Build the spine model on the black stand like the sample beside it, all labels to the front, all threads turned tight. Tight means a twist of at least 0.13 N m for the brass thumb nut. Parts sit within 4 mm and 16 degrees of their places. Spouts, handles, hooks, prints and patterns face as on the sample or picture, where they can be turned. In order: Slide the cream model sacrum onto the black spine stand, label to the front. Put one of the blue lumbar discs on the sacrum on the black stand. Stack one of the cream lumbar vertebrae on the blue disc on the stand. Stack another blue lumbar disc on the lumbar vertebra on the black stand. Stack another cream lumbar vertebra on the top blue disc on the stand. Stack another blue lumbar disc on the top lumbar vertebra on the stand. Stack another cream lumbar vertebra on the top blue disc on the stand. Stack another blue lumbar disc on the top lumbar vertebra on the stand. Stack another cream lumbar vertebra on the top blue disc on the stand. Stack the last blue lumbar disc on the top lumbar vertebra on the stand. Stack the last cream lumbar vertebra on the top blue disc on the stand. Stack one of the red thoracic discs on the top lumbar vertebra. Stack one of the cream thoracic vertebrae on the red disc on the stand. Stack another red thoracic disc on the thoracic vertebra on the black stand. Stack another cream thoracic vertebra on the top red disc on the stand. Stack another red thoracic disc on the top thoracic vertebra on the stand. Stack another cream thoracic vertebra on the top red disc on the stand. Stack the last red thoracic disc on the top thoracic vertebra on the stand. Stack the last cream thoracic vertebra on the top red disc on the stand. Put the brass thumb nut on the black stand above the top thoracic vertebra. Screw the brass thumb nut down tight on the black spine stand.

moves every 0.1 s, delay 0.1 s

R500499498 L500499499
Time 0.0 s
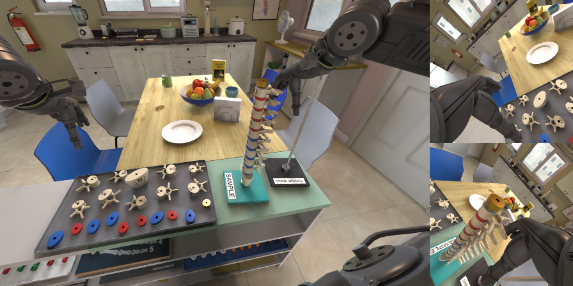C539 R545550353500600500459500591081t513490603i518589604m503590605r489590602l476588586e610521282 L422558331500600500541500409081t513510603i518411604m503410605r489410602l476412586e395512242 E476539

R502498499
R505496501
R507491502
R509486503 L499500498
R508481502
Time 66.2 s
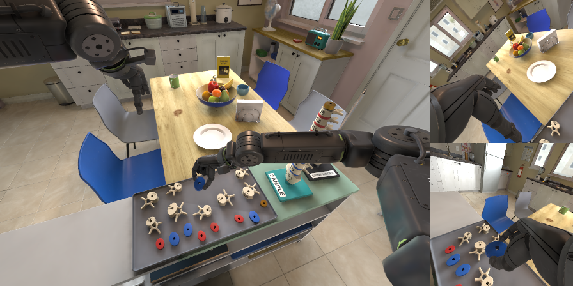C544 R491611325469590469428499570020t513516605i513560605m505537553r492536547l482535543e592561306 L453556349500600500514500401081t513510603i518411604m503410605r489410602l476412586e403510271 E492544

R560446538500514500500
R561447537500514500500
R562447536500515500500
R562447534500515500500
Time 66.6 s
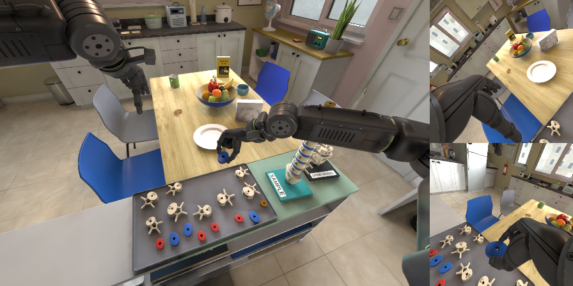C544 R510594338464590474440499580020t513516605i513560605m505537553r492536547l482535543e605553297 L453556349500600500514500401081t513510603i518411604m503410605r489410602l476412586e403510271 E492544

R563447533500516499500
R564448532500516499500
R565449530500517500500e514486480
R566449529500517500500e513486480
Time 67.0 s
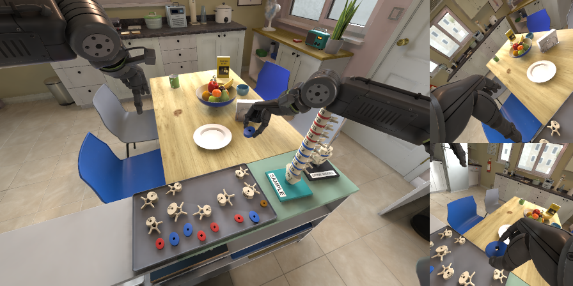C544 R530578349461590480455500589020t513516605i513560605m505537553r492536547l482535543e613549288 L453556349500600500514500401081t513510603i518411604m503410605r489410602l476412586e403510271 E492544

R567449527500518500500
R569451525500518500500
R571453523500519500500
R572455522500520500500
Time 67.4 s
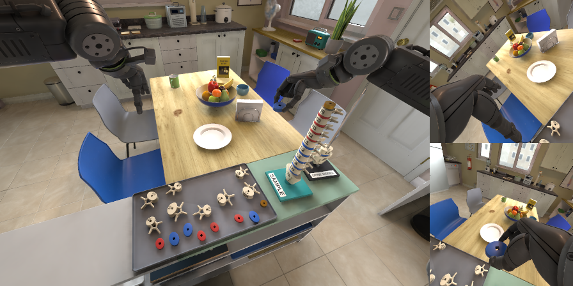C544 R551562358457590488473500596020t513516605i513560605m505537553r492536547l482535543e617545282 L453556349500600500514500401081t513510603i518411604m503410605r489410602l476412586e403510271 E492544

R575459520500521499500
R577462518500522499500
R579469516500523499500
R582476515500524499500e502492494
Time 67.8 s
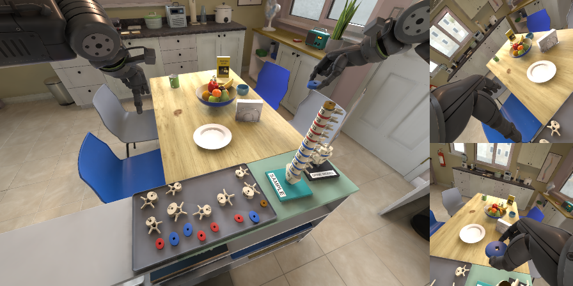C544 R574549365456590498495500600020t513516605i513560605m505537553r492536547l482535543e618543279 L453556349500600500514500401081t513510603i518411604m503410605r489410602l476412586e403510271 E492544

R583488515500524500500
R583499515500524500500
R579512516500522499500
R571522517500520499500
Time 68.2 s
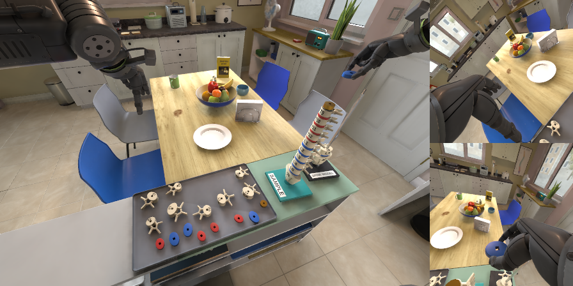C544 R600546371456589509520501598020t513516605i513560605m505537553r492536547l482535543e619541277 L453556349500600500514500401081t513510603i518411604m503410605r489410602l476412586e402510272 E492544

R558526516500516499500
R545527515500513499500
R533523512501509499500
R523519509
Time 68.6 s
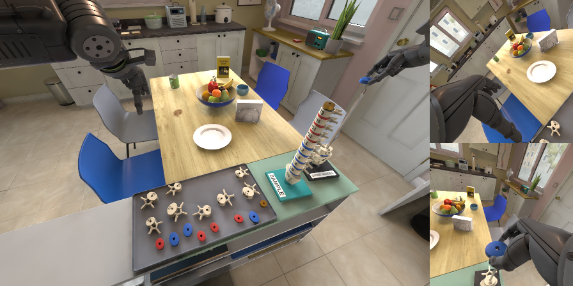C544 R619554376458589515537501593020t513516605i513560605m505537553r492536547l482535543e619543278 L453556349500600500514500401081t513510603i518411604m503410605r489410602l476412586e402510271 E492544

R513512505
R506506502
R501501500500501499500t500507499i501495499
Rt499505499i500497499m500500501r500499501l500499501
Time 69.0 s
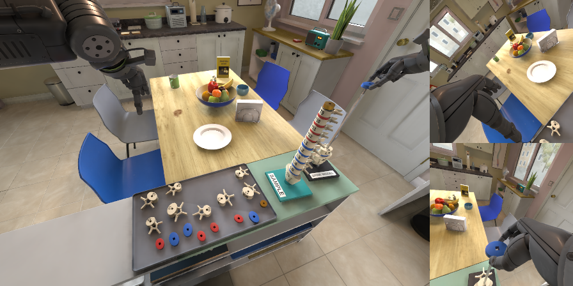C544 R624558378459590517539500592020t513516605i513560605m505537553r492536547l482535543e618544279 L453556349500600500514500401081t513510603i518411604m503410605r489410602l476412586e402510271 E492544

R499499499t500505499m500500502r500499502l500499502
Ri500495499m500500503r500499503
Rl501499502
R498501499500499499500
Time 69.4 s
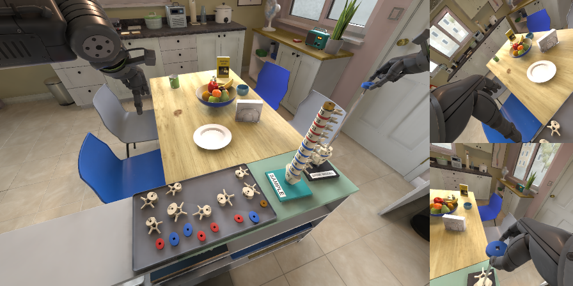C544 R624558379460590518540500592020t513517604i512561605m505537556r492535550l482534545e618544280 L453556349500600500514500401081t513510603i518411604m503410605r489410602l476412586e402510271 E492544

R497503499499497499500
R496506499
R497508499
R498511499
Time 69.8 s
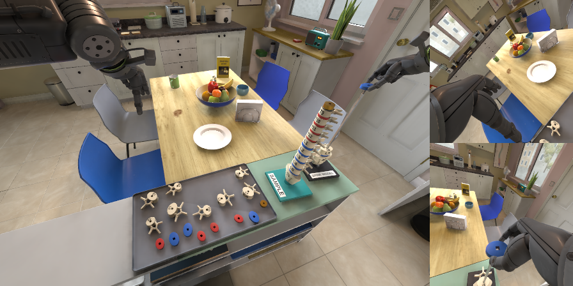C544 R623560379460590516538501593020t513517604i512561605m505537556r492535550l482533546e618544280 L453556349500600500514500401081t513510603i518411604m503410605r489410602l476412586e402510272 E492544

R499512499
R499515498
R499519498
R499526498
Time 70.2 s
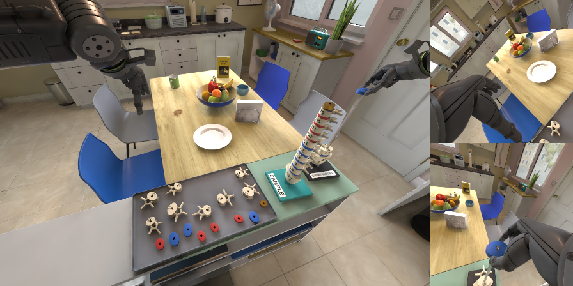C544 R623564379460590516538501593020t513517604i512561605m505537556r492535550l482533546e618545279 L453556349500600500514500401081t513510603i518411604m503410605r489410602l476412586e402510271 E492544

R499536498
R499549499
R499562499e504513494 Le501502501
R499570499
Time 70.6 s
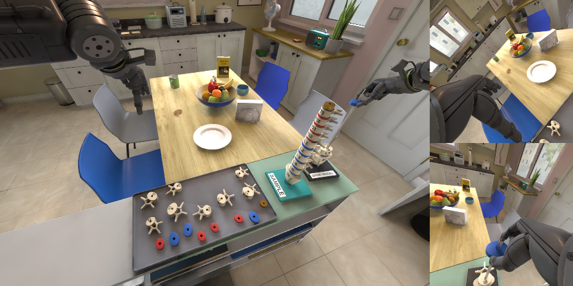C544 R623576379460590516538501593020t513516604i512561605m505537556r492535550l482533546e620549277 L453556349500600500514500401081t513510603i518411604m503410605r489410602l476412586e402510272 E492544

R499574498
R500575498
R500574498
R500572498
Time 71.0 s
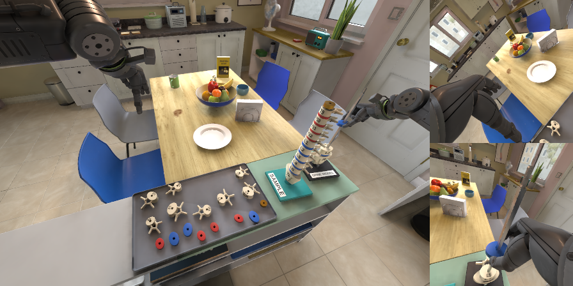C544 R623599379460590515537501593020t513516604i512560605m505537556r492535550l482533546e620553276 L453556349500600500514500401081t513510603i518411604m503410605r489410602l476412586e402510272 E492544

R499566498
R499556498t500507499i501494499
R499544498t500508499i501493499m500500499r500500499l500501499
R499532498t500509499i501492499r500501498
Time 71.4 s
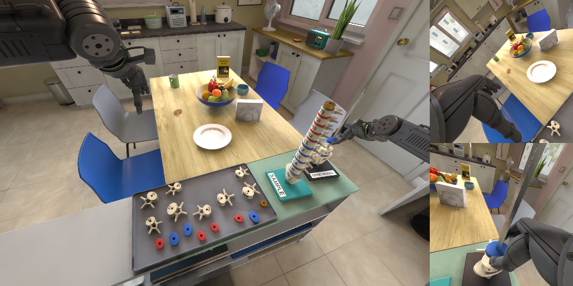C544 R623620379460590515537501593020t513516604i512560605m505537556r492535550l482533546e618560279 L453556349500600500514500401081t513510603i518411604m503410605r489410602l476412586e402510271 E492544

R499523498t500505499i500495499
R499514499t500501500i500498500r500500501l500499500
Rt500499500i500501500m500500501l500499501
R499502499t500498500
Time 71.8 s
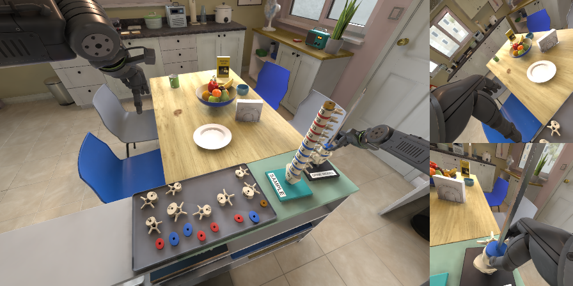C544 R623628379460590516538501593021t513516604i512561605m505537555r492535550l482534545e617564281 L453556349500600500514500401081t513510603i518411604m503410605r489410602l476412586e402510271 E492544

Rt500498500i500502500
Rt500497500i500502500
Rt500496500i500504500
Rt500497500i500504500m500499502r500500502l500500501
Rm500499504
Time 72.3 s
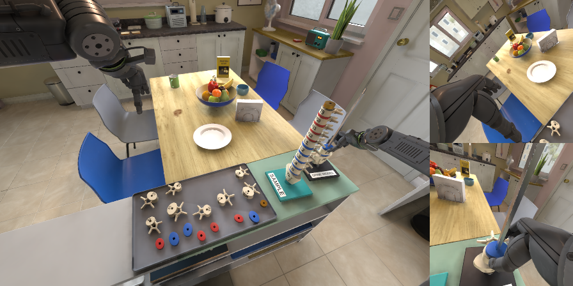C544 R623628379460590516538501593025t512513604i512564605m505537556r492535551l482533546e616565281 L453556349500600500514500401081t513510603i518411604m503410605r489410602l476412586e402510271 E492544

Rm500500504l500500501
Rm500500504r500500502l500500501
R498498499l500500501
R497498499i500501500l500500501
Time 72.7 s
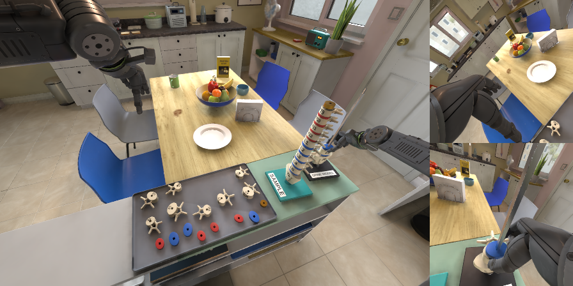C544 R623628379460590516538501593028t512511604i512567605m505537561r492535553l482533547e616565281 L453556349500600500514500401081t513510603i518411604m503410605r489410602l476412586e402510271 E492544

Rr500500501l501500501
R498498498l501500501
Rr500499501l500500501
Rl500500501
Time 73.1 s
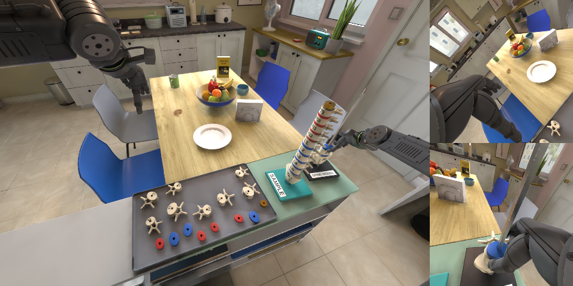C544 R623628379460590516538501593028t512511604i512567605m505537562r492535554l482533548e617565281 L453556349500600500514500401081t513510603i518411604m503410605r489410602l476412586e402510271 E492544

Rl500500501
Rr500500501
R499496498500501499500
R501489496500504499500
R502484492500507499500t500495500i500505500
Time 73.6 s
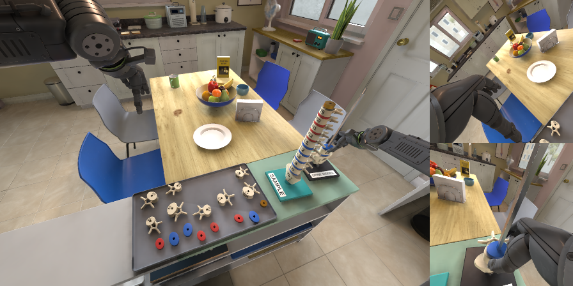C544 R623628379460590516538501592028t512511604i512567605m505537562r492534556l482533549e617564281 L453556349500600500514500401081t513510603i518411604m503410605r489410602l476412586e402510271 E492544

R502484484499509499500t500494500i500506500e512482484
R502486478497510500500
R502488474496511500500
R501490465493508502500
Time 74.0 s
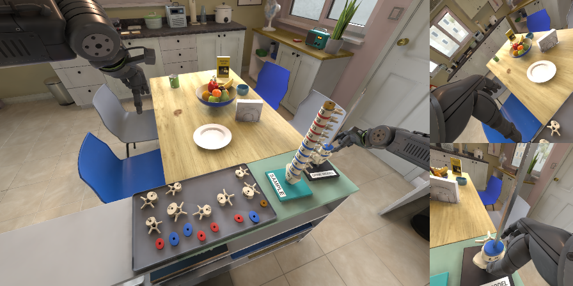C544 R624623374463591518547502588036t512506604i512573605m505537562r492534556l482533549e620560276 L453556349500600500514500401081t513510603i518411604m503410605r489410602l476412586e402510271 E492544

R498492449487501506500
R494495433482494510500
R487499422480487511500
R477504420483482509500
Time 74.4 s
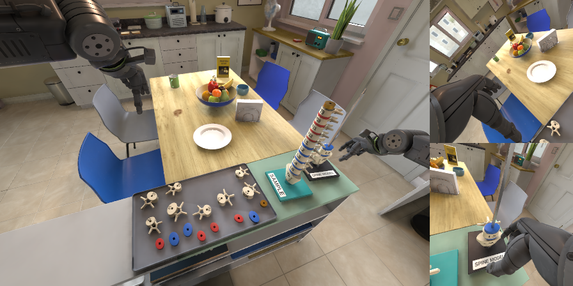C544 R623622358458590507548516586037t512505604i512573605m505537562r492534556l482533549e625556265 L453556349500600500514500401081t513510603i518411604m503410605r489410602l476412586e402510271 E492544

R466508422489478505500
R453512429495476501500
R442516439500475497500e504496462 Le501500501
R431519452504474495500
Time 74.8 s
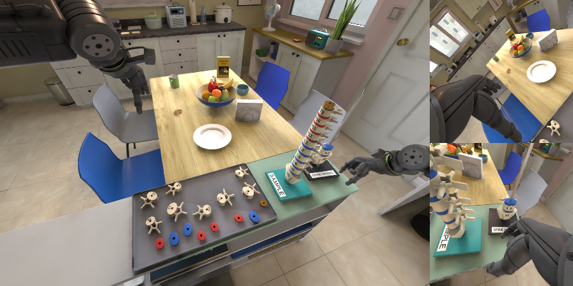C544 R613625335455588487527528592037t512505604i512573605m505537562r492534556l482533549e628553250 L453556349500600500514500401081t513510603i518411604m503410605r489410602l476412586e402510272 E492544

R422521468508474494500
R417523482510474494500
R414523496512475495500
R414522507513477495500
